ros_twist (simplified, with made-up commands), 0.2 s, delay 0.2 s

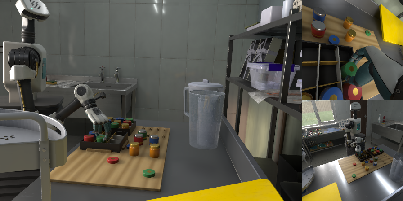R 384 -316 870, 3 4 -100, 64 -77 -1, 39, tips 13 17 124, 24 71 125, 6 72 125, -11 43 56, -22 42 51. Base. Camera 370 -1476 1253, 20 96 -18, 98 -19 3

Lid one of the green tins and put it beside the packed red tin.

twist: {linear: {x: 0.003, y: 0.002, z: 0.009}, angular: {x: 0.00, y: 0.00, z: 0.00}}
gripper: {position: 0.044}
thumb: {thumb_x: 0.000, thumb_y: -0.043, thumb_z: 0.001}
index: {index_x: 0.001, index_y: 0.027, index_z: 0.001}
middle: {middle_x: 0.000, middle_y: 0.026, middle_z: 0.001}
ring: {ring_x: 0.000, ring_y: 0.000, ring_z: 0.000}
little: {little_x: 0.000, little_y: 0.000, little_z: 0.000}
cmd_vel: {linear: {x: 0.000, y: 0.000}, angular: {z: 0.00}}
